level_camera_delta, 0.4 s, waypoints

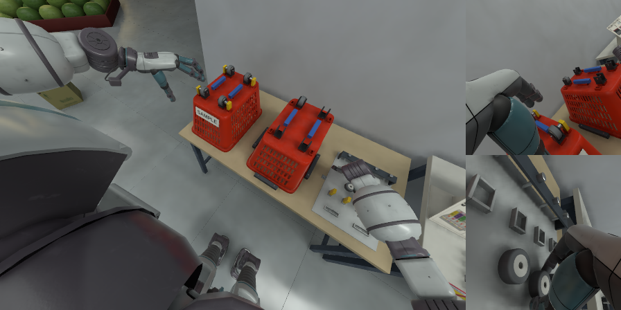R 658 785 200, 22 82 -52, 92 0 40, 25, tips 22 25 153, 22 87 154, 9 54 89. L -179 392 516, 40 91 14, -85 42 -32, 119, tips 21 14 152, 30 -130 154, 6 -130 154. Base. Camera 809, 0 87 49, 100 0 0

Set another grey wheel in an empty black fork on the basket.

R497443502505499503485t501517497i502484497m500500494 L500500500m500500500
